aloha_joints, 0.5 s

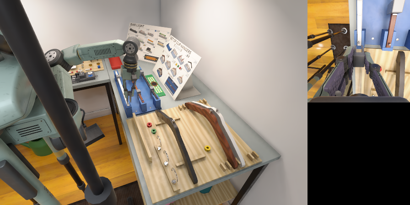R joints -96 109 69 117 59 107 64, 511 205 157, -17 -1 -99, 98 -4 -17, 21. Torso joints 603. Base. Camera 376 -520 681, 27 73 -63, 93 -37 -3
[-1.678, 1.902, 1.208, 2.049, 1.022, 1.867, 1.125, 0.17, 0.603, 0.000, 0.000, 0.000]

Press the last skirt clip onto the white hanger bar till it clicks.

[-1.719, 1.908, 1.341, 1.865, 1.144, 1.883, 1.400, 0.00, 0.604, 0.000, 0.000, 0.000]
